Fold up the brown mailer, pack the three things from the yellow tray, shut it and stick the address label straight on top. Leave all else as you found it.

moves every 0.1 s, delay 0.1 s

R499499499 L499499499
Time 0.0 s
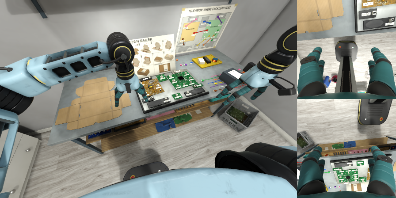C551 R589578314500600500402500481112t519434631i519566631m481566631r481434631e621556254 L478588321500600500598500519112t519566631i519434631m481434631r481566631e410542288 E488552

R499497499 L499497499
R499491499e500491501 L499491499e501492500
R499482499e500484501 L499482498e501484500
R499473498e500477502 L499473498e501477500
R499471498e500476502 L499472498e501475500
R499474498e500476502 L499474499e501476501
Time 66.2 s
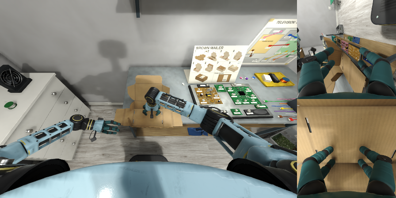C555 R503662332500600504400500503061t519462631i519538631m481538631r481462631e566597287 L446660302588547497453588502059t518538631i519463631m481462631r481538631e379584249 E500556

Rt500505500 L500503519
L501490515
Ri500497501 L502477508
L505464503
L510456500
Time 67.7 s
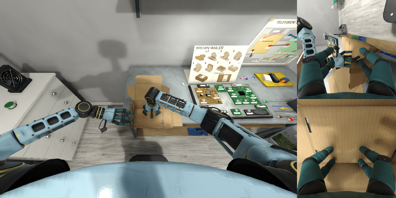C555 R503663332500600504400500503061t519462631i519538631m481538631r481462631e566597287 L472631306588548497452588502059t518538631i519463631m481462631r481538630e377578253 E500556

Rt500506500
hold
L502500500r500497501
hold
Rt500507500i500494500m500495500r500505500 L494502500
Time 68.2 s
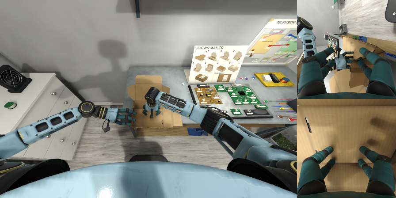C555 R503663332500600504400500503061t519462631i519538631m481538631r481462631e566597287 L473631306588548497452588502059t518538631i519463631m481462631r481537631e377579254 E500556

Rt500506500 L481505500
Rt500505500i500495500m500495500r500505500 L468510501r500499500
Rm500495500r500505500 L460515501
Rm500495500r500505500 L456518500r500501500
Rt500501500i500499500m500495500r500505500 L453519499r500502500e494489493
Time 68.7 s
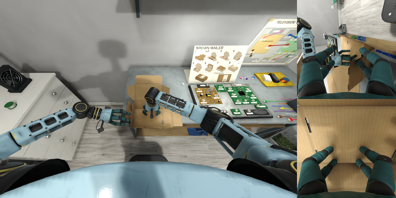C555 R503663332500600504400500503061t519461631i519538631m481531631r481469631e566597287 L461635307588547497453588502059t518538631i519463631m481462631r481536631e375576251 E500556

R501505499m500495500r500505500 L452514498e493485493
R502502498t500501500m500495500r500505500 L452503499r500502500
R502495497m500495500r500506500 L457489500500500506500
R502486495m500495500r500506500 L466474503500501517500
R503476494m500495500r500506500 L479464507500501528500
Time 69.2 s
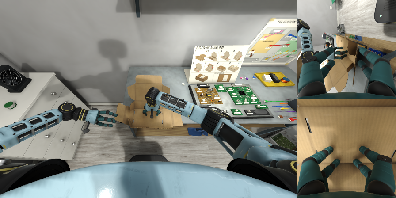C556 R504661331500600505400500503060t519462631i519538631m481524631r481477631e567597286 L443635306585553497447585502059t518538631i519463631m481462631r481538631e372565247 E500556

R505467492m500495500r500506500 L493461510500501534500
R510463491500500502500m500495500r500506500 L509467514501500535500
R516461490499500505500m500495500r500506500 L525477519501500534500
R523461491497500507500m500495500r500506500 L539488522502499533500
R530463492497500509500m500495500r500506500 L550498525502498533500
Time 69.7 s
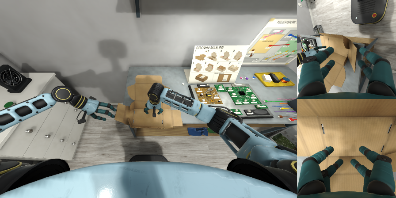C556 R508647328495600505400495504059t519462631i519537631m481517631r481485631e576595285 L446624312553585496415553504059t518538631i519462631m481462631r481538631e373566253 E500556

R536467495497500510500m500495500r500505500 L557506524503498532500
R541472497497500510500m500495500 L561512522503499532500
R545479501497499514500t500507500i500489499m500491497r500509496 L560517518503499528500
R549487504499499520500t500521496i500470493m500476486r500525485 L557523514504500522500
R553494509501500526500t500505500i500495500m500500501r500499500 L553529510504500515500
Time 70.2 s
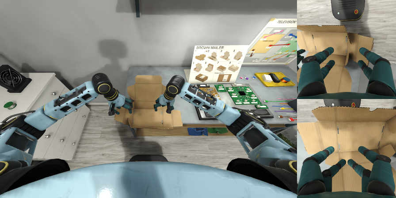C556 R522636327478597502403478503040t519471630i519526630m481507629r481495629e593591277 L467630320515599499401515503060t518538631i519462631m481462631r481538631e395586279 E500556

R558500513503500529500t500504501i500497501m500503502 L550534506504500511500
R558507518505501530500t500501502i500500503m500504502r500494503 L545539504504500509500
R555514525506501530500i500497502m500502501r500497502 L540543502504500508500
R544521533505501528500t500505500i500496500 L532545501503501507500
R529528542504501525500t500505500i500495500 L523546499
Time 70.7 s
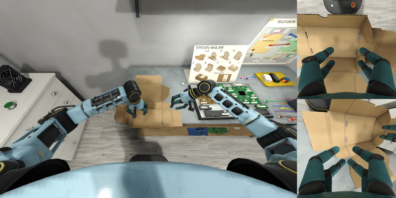C556 R543639335441580506420440501028t519477631i519521631m481510631r481490631e606588262 L484645324501600505400501503060t518538631i519462631m481462631r481538631e414593287 E500556

R511533546504501521500t500505500i500494500 L515544498
R496536547503501519500t500505500 L508541497
R484536539503501515500t500505500i500495500 L503535497
R478533529t500505500i500495500r500500499 L501528497
R474529517t500505500i500495500 L500521497
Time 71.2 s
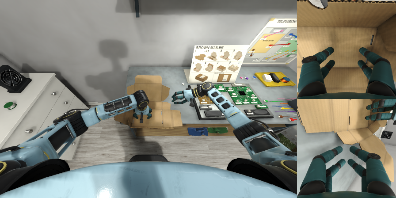C556 R544653352422561509438421499012t519485631i519513631m481511631r481490631e590596273 L488660323499600505400499504060t518538631i519462631m481462631r481538631e421597285 E500556

R473526508t500505500 L500515498
R477520503t500510495i500483492m500483492r500517492 L500510498
R485512501500500499500t500501500i500498500m500498500r500501500 Li500499500
Rt500499501i500503501m500503501r500497501
Ri500505502r500496502 Li500498501
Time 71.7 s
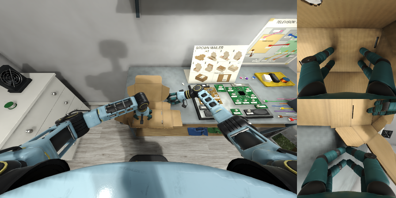C556 R536660355421561510439421499001t519490630i519507630m481508631r481492630e582598279 L488663324500600505400500504059t518538631i519463630m481462631r481538631e422598286 E500556

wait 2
Li500497501
hold
R500500500
Li500496501
Lt501499501
Li500496502
hold
Li500495502
Li500495501
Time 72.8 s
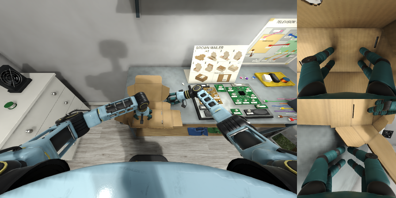C556 R536661355422561510438421499004t519490631i519510631m481510631r481490631e582597279 L489662324500600505400500505059t519538631i519463631m481462631r481538631e422598286 E500556

R500500498
R500499487 Lt500499500i500495501
R500499475
R499498464e530508465 Li500494501
R499497459e531505463
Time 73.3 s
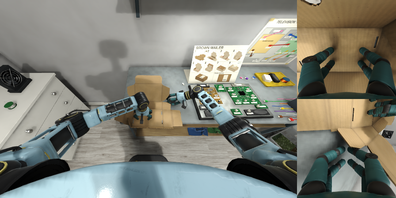C556 R536660351422562510438422499004t519490631i519510631m481510631r481490631e587600273 L488662324500600504400500505059t519538631i519463631m481462631r481538631e421598285 E500556

R498497457e530502463
R497496457 L499508498501499501500
R493492457
R486486459
R475483466
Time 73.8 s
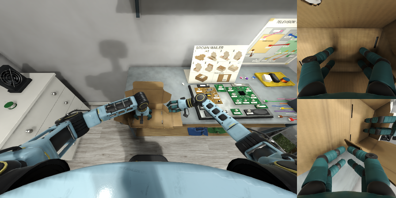C555 R535659335422562510438422499003t519490631i519509631m481510631r481490631e598599258 L488662324500600504400500504059t519538631i519463631m481462631r481538631e421598286 E500556

R466482475i500501501 Li500493500
R463487486500500499500
R464492495499500497500
R466497503499500495500 Lt500500501i500493501
R469500507499499493500
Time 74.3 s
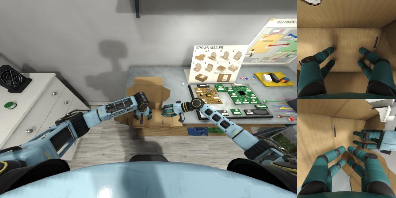C555 R522653327423563510436423500004t519490631i519510632m481509631r481490631e598600257 L488662324500600505400500504059t519538631i519462631m481462631r481538631e422598286 E500556

R478501507
Ri500500499m500502501
Lt500501500
hold
R499500500
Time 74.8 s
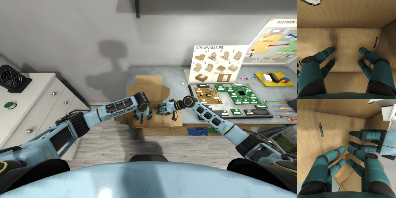C555 R516654329427568509432427500004t519490631i519510631m481510631r481490631e595601261 L488662324500600505400500504059t518538631i519463631m481462631r481538631e422598286 E500556

Rm500499500 Li500492501
hold
hold
R499501500
hold
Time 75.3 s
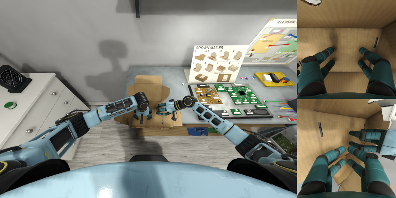C555 R515654329427568509432427500004t519490631i519510631m481510631r481490631e595601261 L488662324500600505400500504059t518538631i519463631m481462631r481538631e422598286 E500556

Rr500500499
hold
Rm500501500 Li500491501
hold
Lt500501500
R508499498500500502500t500488500i500512500m500513500r500488501
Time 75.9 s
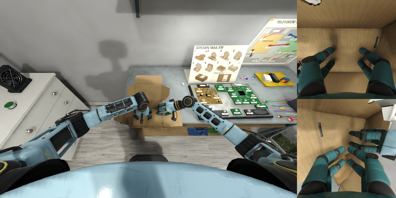C555 R515654329427568509432427500004t519490631i519510631m481510631r481490630e595601261 L488662324500600505400500504059t518538631i519463631m481462631r481538631e422598286 E500556

R521498495501500507500t500476500i500524500m500524500r500472500
R533498494501500509500t500475500i500525500m500526499r500469499 Lt500502501
R540500496i500518500m500519499r500478499
R542501499m500509500r500492500
R542503499m500503500r500500501
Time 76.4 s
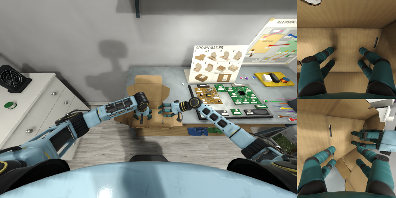C555 R525653328422562510438422499056t519464631i519536631m481536631r481460631e600599255 L488662324500600505400500504059t518538631i519463631m481462631r481538631e421598286 E500556

R541503492498499504500t500499500 Lt501502500i500490501
R539502481495497509500r500502500
R534500467493496512500
R526497453495497511500e520486470 Li500490500
R516494443497498509500e524479462
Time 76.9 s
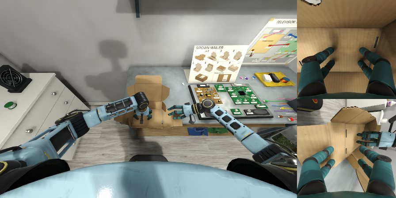C555 R541654321416554505446416501060t519462631i519538631m481538631r481462631e606595248 L488662324500600504400500504059t519538631i519463631m481462631r481538631e421598286 E500556

R506491438499499508500e525474459
R495489441502501507500 Lt500502501i500489501
R484490450506503507500 L499508498
R475494464508504505500
R470502481
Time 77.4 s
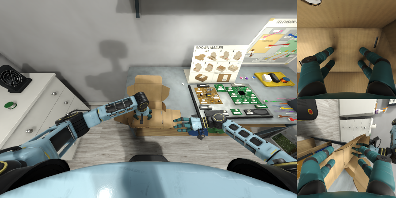C555 R541650299411546508454411499060t519462631i519538631m481538631r481462631e613587232 L488662324500600505400500504059t519538631i519463631m481462631r481538631e421598286 E500556

R471507499 Li500489500
R477509516 Lt500502500
R484507529500500501500
R492503540 Li500488500
R494499544
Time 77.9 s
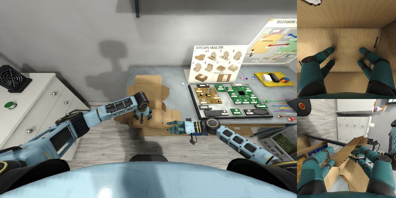C555 R532653302411543511456410497060t519462631i519538631m481538631r481461631e608594235 L488662324500600505400500504059t519538631i519463631m481462631r481538631e422598286 E500556

R491494545 Lt499502500
R484491540r500501500
R475489532
R469490522501500498500e489507522
R466492512500500497500e492504518
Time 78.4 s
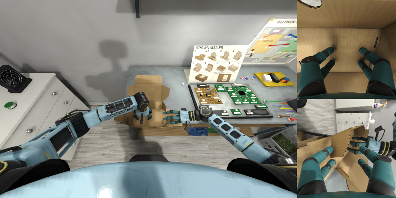C555 R526650318410543511456410497060t519462631i519538631m481538631r481462631e602600246 L488662324500600505400500504059t518538631i519462631m481462631r481538631e421598286 E500556

R467495504500501495500
R468498497500501493500
R474500494500500493500
R483501495 Li500488501
R501500498500500500500 Lt500502501
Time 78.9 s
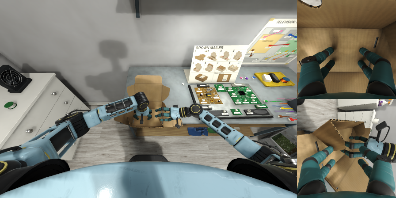C555 R514649319414550511449414497060t519461631i519538631m481538631r481462631e600600251 L488662324500600504400500503059t518538631i519462631m481462631r481538631e422598286 E500556

R523500501500500506500t500501500
R540500498501500509500
R549500493
R550501485499500504500 Lt500503500i500488500
R545501477497498501500
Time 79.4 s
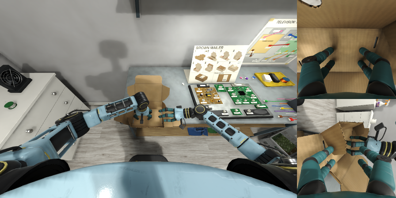C555 R525649317411544511455411497060t519462631i519538631m481538631r481462631e604598245 L488662324500600504400500504059t519538631i519462631m481462631r481538631e422598286 E500556

R538503470495497499500
R532505465494496498500
R528509462494496498500e518478485
R527515463 Li500487500
R524520469
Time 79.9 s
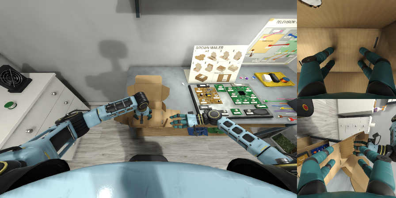C555 R540651304411546505454411501060t519462631i519538631m481538631r481462631e611589237 L488662324500600504400500504059t519538631i519462631m481462631r481538631e421598286 E500556

R520525479
R514524492
R508520503
R503513513
R501507518
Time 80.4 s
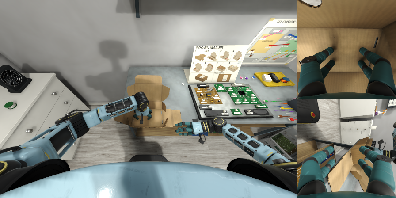C555 R546660299411546504454411502060t519462631i519538631m481538631r481462631e609592236 L488662324500600505400500504060t519538631i519462631m481462631r481538631e421598286 E500556

R500497517
R500484511
R498470506
R494460502 Lt500503501
R488455501
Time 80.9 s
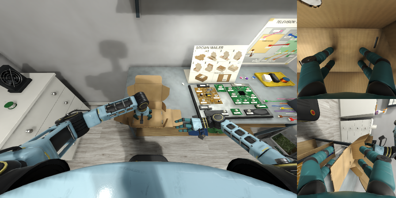C555 R547655304412546504454411502060t519462631i519538631m481538631r481462631e611590238 L488662324500600504400500504060t519538631i519462631m481462631r481538631e421598286 E500556

R481453500e516475501
R474455500r500501500
R467459500
R461465501 Li500491500
R456471501r500503500 Lt500502500i500492500
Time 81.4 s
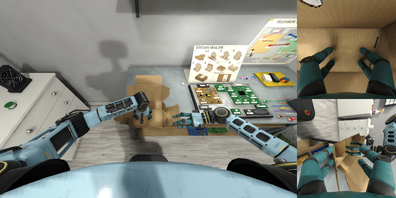C555 R538638304412547504453412502060t519462631i519538631m481538631r481460631e616582239 L488662324500600504400500504063t519538631i519459631m481462631r481538631e422598286 E500556

R452478501
R449486500r500504500 Li500493500
R455492500
R466496500r500505500 Li500494501
R480499500
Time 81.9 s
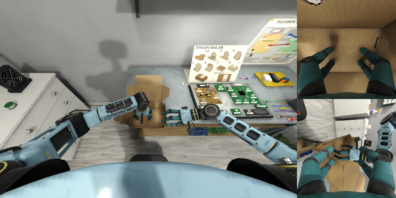C555 R519631305412547503454411502060t519462631i519538631m481538631r481461631e612589244 L488662324500600505400500504063t519539631i519459631m481462631r481538631e422598286 E500556

R489500500 Li500495501
Lt500501500
Li500495501
Rr500503500 Li500496501
hold
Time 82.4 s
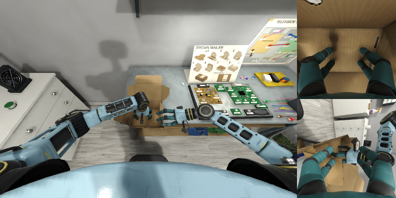C555 R516631305411546504454411502060t519462631i519538631m481538631r481463631e611590244 L488662324500600505400500504063t519539631i519460631m481462631r481538631e421598286 E500556

Lt500500501i500497501
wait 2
Rr500502500 Li500498501
Rt500501500i500499500m500499500r500504500
R510502499t500512500i500488500m500488500r500513500 Li500499501
R526505499r500512500 Lt500499500
R541510499t500510500i500489500m500489500r500507500
R550515499t500509498i500486497m500486497r500514497e514479488 Li500500501
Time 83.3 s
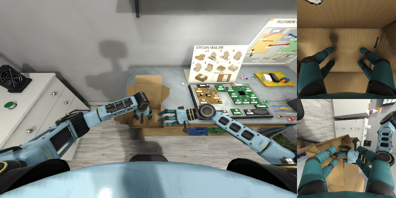C555 R520631305411546504454411502040t519473631i519529631m481529631r481472631e613587242 L489662324500600505400500504063t519539631i519460631m481462631r481538631e422598286 E500556

R553518498t500519493i500471489m500471489r500530489
R554520497t500525490i500464483m500464483r500537482 Li500501501
R552514497t500494503i500508503m500508503r500492503
R549505497t500485506m500520507r500478508 Lt499498501i500502501
R542492500500500492500m500520506r500478507
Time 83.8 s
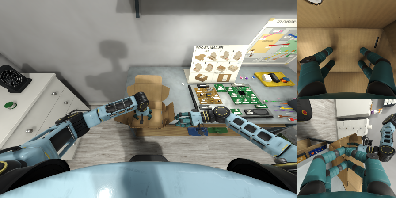C555 R542638304411546504454411502008t519485629i519509627m481511627r481491627e617579237 L488662324500600505400500504063t519539631i519460631m481462631r481538631e421598286 E500556

R533479505499500481500m500510502r500489502
R519472510499499471500m500503500r500497500 Li500503500
R506470516498499466500 Lt500496500i500505500m500505500r500495500
R493475522499499465500m500499500 Lt500493499i500510499m500511499r500489499
R483482528500500466500 Lt500489499i500516499m500516498r500485498
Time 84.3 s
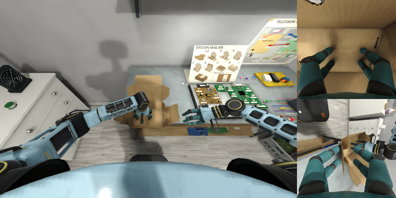C555 R552630306429571501429429503031t519476631i519524631m481525631r481475631e622565242 L488662324500600505400500503063t518539631i519460631m481464631r481536631e421598286 E500556

R472490533500501467500 Lt500490499i500514499m500509499r500491499
R463495537501502467500 Lt500494500i500511500m500501500r500499500
R456500540501501467500 Lt500499500i500507500m500495501r500505501
R454505541501501468500 Lt500501501i500504501m500493501r500507501
R456512541498500471500 Li500503501m500494501r500506501
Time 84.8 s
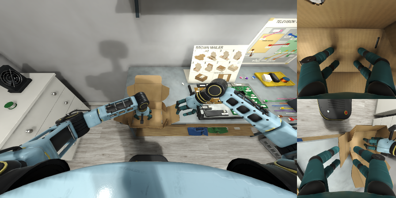C555 R541628320467594500406467504032t519476631i519524631m481524631r481475631e605587265 L488662324500600505400500504055t518534630i519463630m481472630r481528631e421598286 E500556

R460520541493499477500 Lt500502500i500502500m500495500r500505500
R466528539488498482500 Lm500496500r500504500
R472535536485498486500 Lr500503500
R479539527487498489500 Lt500503501i500501501m500498500r500502500
R484539517 Lr500502500
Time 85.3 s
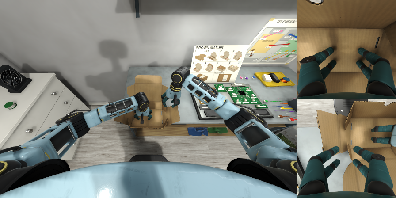C556 R529638336495599487400495505032t519476631i519524631m481524631r481475631e580590287 L489662324500600505400500504055t518534630i519463630m481465631r481535631e422598286 E500556

R490539507
R494538499 Lm500499500
R497532495 Lt500504501
Lm500499500
R498510497
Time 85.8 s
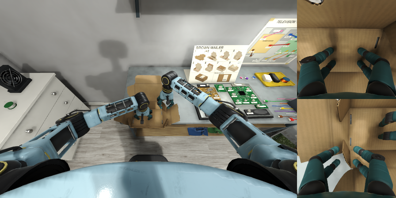C556 R526652339499598482400500504032t519476631i519524631m481524631r481475631e573592288 L489662324500600505400500504055t518534630i519463630m481464631r481536631e422598286 E500556

Lr500501500
hold
hold
R498500500t500505500i500494500m500495500r500504500 Lt500496501i500508501m500509500r500491500
R496500500 Lt500489499i500519498m500520497r500479497
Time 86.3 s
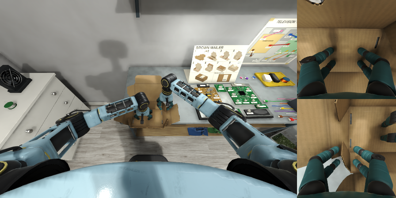C556 R526654338499598482400499504030t519477631i519523631m481523631r481476631e573593288 L489662324500600505400500504055t518533630i519463630m481465631r481535631e422598286 E500556

R495499500t500505500i500494500m500495500r500504500 Lt500480496i500532493m500531492r500468491
R495500500t500506500i500494500m500495500r500504500 Lt500474493i500541487m500534487r500466486
R495500500t500505500i500494500m500495500r500504500 Lt500478493i500537486m500527488r500473487
R495500500t500506500i500494500m500495500r500504500 Lt500492499i500514496m500507498r500493499
R497499499t500506500i500494500m500495500r500504500 Lt500518507i500477509m500480507r500521508
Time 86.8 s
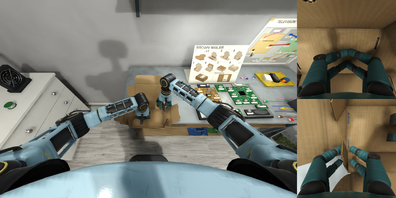C556 R524654338499598482400500504012t519486631i519514631m481515631r481482631e572593288 L488664323500600505400499504000t519509625i519498622m481494625r481506624e422598285 E500556

Rt500506500i500494500m500495500r500504500 Lt500522507i500476509
Rt500506499i500494499m500495500r500504500 Lt500525507
Rt500506499i500494499m500495500r500504500 L499501500t500523505i500485504m500491502r500510502
R499500500t500501500i500499500m500495500r500504500 Lt500520504i500487503
Rm500500499r500504500 Lt500518503i500489502r500501500
